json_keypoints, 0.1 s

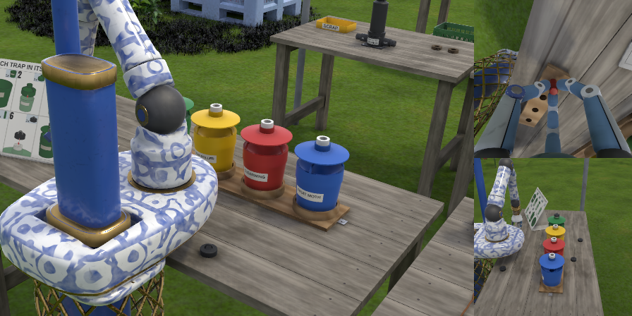R 112 343 52, 0 0 -100, 100 -4 0, 13, tips 0 -14 147, 13 8 146, -13 7 147. Base. Camera -883 -861 875, 74 51 -44, 58 -81 4
{"arm": {"points": [111.8, 343.2, 172.1, 95.6, 343.9, 52.0, 129.0, 342.6, 52.2], "thumb": [0.0, -13.6, 146.5], "index": [13.2, 7.7, 146.5], "middle": [-13.3, 7.3, 146.8]}, "base": [0.0, 0.0, 0.000]}

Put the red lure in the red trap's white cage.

{"arm": {"points": [111.7, 343.1, 172.3, 99.5, 343.7, 52.3, 125.0, 342.7, 52.4], "thumb": [0.0, -8.3, 143.5], "index": [6.4, 3.8, 142.5], "middle": [-5.4, 2.9, 141.8]}}
